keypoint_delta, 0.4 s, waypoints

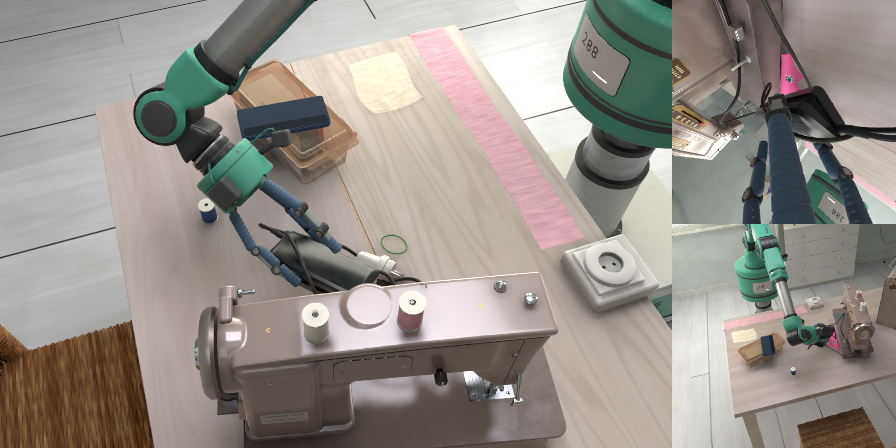R -38 835 550, 69 56 -46, -53 82 20, 83. Camera 965, -1 81 59, 100 1 0

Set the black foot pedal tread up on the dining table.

R443542537486519502511481493
